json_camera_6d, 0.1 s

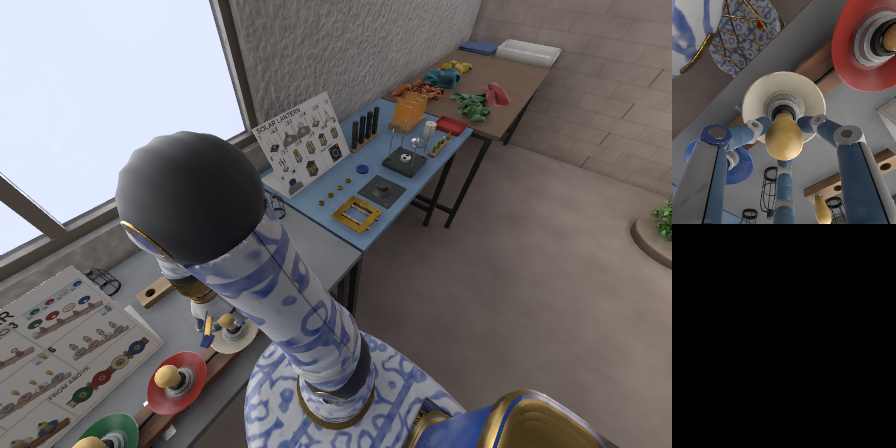R -267 234 660, -1 65 76, -95 -25 20, 35, tips 0 -25 146, 22 13 146, -22 14 146. Base. Camera 1602, 0 -65 -76
{"arm": {"position": [-0.267, 0.234, 0.660], "rotation": [-0.320, 0.716, -0.621, -0.947, -0.249, 0.201], "gripper": 0.035, "thumb": [0.000, -0.025, 0.146], "index": [0.022, 0.013, 0.146], "middle": [-0.022, 0.014, 0.146]}, "base": [0.000, 0.000, 0.000]}

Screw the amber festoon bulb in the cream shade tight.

{"arm": {"position": [-0.267, 0.233, 0.660], "rotation": [-0.730, 0.517, -0.447, -0.683, -0.560, 0.469], "gripper": 0.020, "thumb": [0.000, -0.013, 0.142], "index": [0.006, 0.005, 0.139], "middle": [-0.009, 0.005, 0.140]}, "base": [0.000, 0.000, 0.000]}
